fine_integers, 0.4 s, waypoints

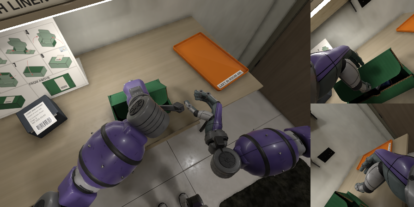R 414 -157 1033, 92 34 -18, 35 -94 0, 37, tips 15 21 124, 21 72 126, 4 73 125, -13 73 121. L 485 11 1030, 22 -1 -98, -98 1 -22, 57, tips 15 -11 125, 21 -82 126, 4 -84 126, -12 -80 122. Base. Camera 213 61 1500, 44 -17 -88, -39 -92 -1
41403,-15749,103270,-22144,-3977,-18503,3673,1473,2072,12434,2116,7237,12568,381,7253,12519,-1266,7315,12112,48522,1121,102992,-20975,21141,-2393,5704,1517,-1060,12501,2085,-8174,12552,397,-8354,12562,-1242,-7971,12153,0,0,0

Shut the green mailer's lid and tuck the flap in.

41400,-15716,103301,-22150,-3972,-18461,3673,1476,1985,12413,2109,7279,12521,386,7170,12507,-1199,7367,12114,48599,1037,102865,-20846,21058,-2614,3813,1524,-1765,12446,2084,-7626,12455,399,-7952,12443,-1243,-7749,12157,1,19,-1
